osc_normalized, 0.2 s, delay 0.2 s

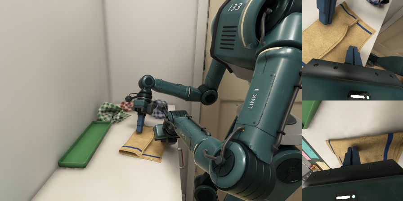R 420 -69 814, 8 48 -87, -19 -85 -49, 3. L 314 -33 797, 24 -66 -71, -94 -34 0, 2. Base. Camera 278 697 1208, 11 -94 -32, -99 -12 0

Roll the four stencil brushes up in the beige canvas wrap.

[0.042, -0.007, 0.004, 0.000, 0.000, 0.000, 0.87, 0.000, 0.000, 0.000, 0.000, 0.000, 0.000, 0.89, 0.000, 0.000, 0.000]
